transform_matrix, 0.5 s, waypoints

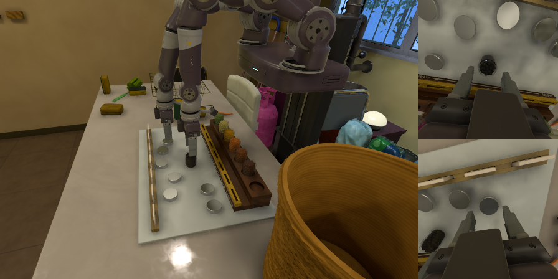R 462 -64 63, -1 1 -100, 0 -100 -1, 59. L 390 108 93, 0 0 -100, 0 -100 0, 59. Base. Camera 512 809 582, -22 -81 -54, -97 24 3
right matrix: 1.000 0.002 -0.007 0.462 0.002 -1.000 0.007 -0.064 -0.007 -0.007 -1.000 0.063; gripper: 0.059
left matrix: 1.000 0.001 -0.003 0.390 0.001 -1.000 0.000 0.108 -0.003 0.000 -1.000 0.093; gripper: 0.059
base: 0.000 0.000 0.000

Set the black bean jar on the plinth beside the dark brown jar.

right matrix: 1.000 0.001 0.002 0.463 0.001 -1.000 0.005 -0.066 0.002 -0.005 -1.000 0.048
left matrix: 1.000 0.001 0.002 0.390 0.001 -1.000 0.000 0.108 0.002 0.000 -1.000 0.093
